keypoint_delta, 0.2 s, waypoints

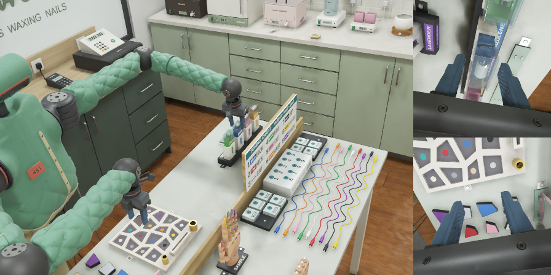R -329 1044 1043, 0 100 0, 86 0 -52, 50. L 49 1091 1655, 7 99 11, -85 0 53, 45. Base. Camera 1246, -5 57 82, 100 9 0

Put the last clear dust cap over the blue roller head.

R500500500500500500500500500 L499469502500501500500500500 B500500500
